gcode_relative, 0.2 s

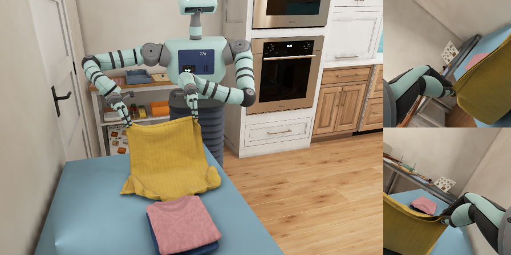R 528 -287 214, 38 41 -83, 88 14 46, 0, tips 10 36 105, 18 40 105, 4 44 106. L 464 -27 214, 44 15 -88, -88 -12 -46, 0, tips 14 -36 105, 18 -43 106, 6 -40 105. Base. Camera 1479 -64 588, -92 2 -39, 3 100 -2

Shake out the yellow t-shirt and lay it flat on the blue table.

T1 G91 G1 X-17.2 Y-4.2 Z-17.8 A-0.3 B0.4 C0.9 S0.0
T2 G91 G1 X-17.5 Y-4.9 Z-17.7 A-0.3 B0.2 C0.5 S0.0
